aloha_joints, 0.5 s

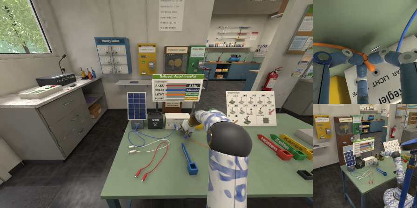R joints 12 25 0 92 27 39 -66, 651 -55 789, 49 19 -85, 68 54 50, 8, tips 0 -11 131, 12 8 133, -10 0 132. Torso joints 273. Base. Camera 32 150 1328, 90 -1 -45, -1 -100 0
[0.214, 0.441, -0.001, 1.613, 0.478, 0.673, -1.158, 0.06, 0.000, -0.011, 0.131, 0.012, 0.008, 0.133, -0.010, 0.000, 0.132, 0.273, 0.000, 0.000, 0.000]

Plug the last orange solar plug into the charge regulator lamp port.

[0.213, 0.477, 0.004, 1.612, 0.519, 0.616, -1.117, 0.00, 0.000, -0.008, 0.129, 0.003, 0.002, 0.128, -0.002, 0.002, 0.128, 0.273, 0.000, 0.000, 0.000]
